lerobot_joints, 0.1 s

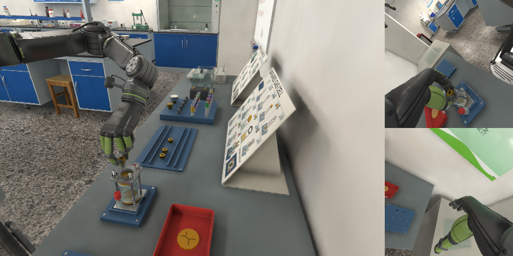R joints 117 37 -76 94 82 -98 56, 501 -148 423, 0 0 -100, 100 0 0, 96, tips 15 -12 123, 21 106 124, 4 106 125, -13 107 122, -28 104 102. L joints 100 71 -109 99 131 -59 -78, 434 275 135, 11 -8 -99, 0 100 -8, 10, tips 16 -35 124, 23 -60 125, 7 -60 125, -10 -43 56, -22 -42 51. Torso joints 449. Base. Camera 787 -55 467, -38 79 -48, 90 44 1
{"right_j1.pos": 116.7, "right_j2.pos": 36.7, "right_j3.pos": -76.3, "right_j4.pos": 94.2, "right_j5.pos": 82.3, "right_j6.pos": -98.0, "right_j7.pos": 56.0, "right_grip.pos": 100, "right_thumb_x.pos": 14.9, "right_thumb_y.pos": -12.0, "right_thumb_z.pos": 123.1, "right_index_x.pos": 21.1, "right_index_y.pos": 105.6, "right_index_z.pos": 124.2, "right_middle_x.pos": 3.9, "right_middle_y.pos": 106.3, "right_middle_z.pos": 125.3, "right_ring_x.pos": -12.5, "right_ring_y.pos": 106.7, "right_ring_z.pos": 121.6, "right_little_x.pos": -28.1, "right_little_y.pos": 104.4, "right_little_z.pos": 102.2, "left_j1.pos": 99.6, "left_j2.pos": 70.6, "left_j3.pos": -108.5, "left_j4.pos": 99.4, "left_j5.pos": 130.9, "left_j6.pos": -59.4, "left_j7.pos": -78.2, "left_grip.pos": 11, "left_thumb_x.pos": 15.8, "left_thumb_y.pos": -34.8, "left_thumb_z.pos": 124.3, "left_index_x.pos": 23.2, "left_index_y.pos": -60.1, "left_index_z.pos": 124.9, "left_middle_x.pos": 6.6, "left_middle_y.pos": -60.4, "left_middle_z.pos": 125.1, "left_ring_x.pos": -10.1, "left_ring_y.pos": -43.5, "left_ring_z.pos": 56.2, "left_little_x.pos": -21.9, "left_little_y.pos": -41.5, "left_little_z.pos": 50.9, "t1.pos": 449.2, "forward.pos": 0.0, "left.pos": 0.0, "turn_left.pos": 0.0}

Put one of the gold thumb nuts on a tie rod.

{"right_j1.pos": 116.6, "right_j2.pos": 36.8, "right_j3.pos": -76.4, "right_j4.pos": 94.3, "right_j5.pos": 82.3, "right_j6.pos": -97.9, "right_j7.pos": 56.0, "right_grip.pos": 100, "right_thumb_x.pos": 14.9, "right_thumb_y.pos": -12.0, "right_thumb_z.pos": 123.1, "right_index_x.pos": 21.1, "right_index_y.pos": 105.6, "right_index_z.pos": 124.3, "right_middle_x.pos": 3.9, "right_middle_y.pos": 106.3, "right_middle_z.pos": 125.3, "right_ring_x.pos": -12.6, "right_ring_y.pos": 106.7, "right_ring_z.pos": 121.6, "right_little_x.pos": -28.2, "right_little_y.pos": 104.3, "right_little_z.pos": 102.2, "left_j1.pos": 96.5, "left_j2.pos": 59.8, "left_j3.pos": -106.4, "left_j4.pos": 85.3, "left_j5.pos": 137.2, "left_j6.pos": -79.7, "left_j7.pos": -103.4, "left_grip.pos": 0, "left_thumb_x.pos": 16.3, "left_thumb_y.pos": -51.2, "left_thumb_z.pos": 118.5, "left_index_x.pos": 22.4, "left_index_y.pos": -52.7, "left_index_z.pos": 122.3, "left_middle_x.pos": 6.1, "left_middle_y.pos": -52.4, "left_middle_z.pos": 121.7, "left_ring_x.pos": -10.2, "left_ring_y.pos": -43.7, "left_ring_z.pos": 56.1, "left_little_x.pos": -21.5, "left_little_y.pos": -41.6, "left_little_z.pos": 50.8, "t1.pos": 450.1, "forward.pos": 0.0, "left.pos": -0.1, "turn_left.pos": 0.0}
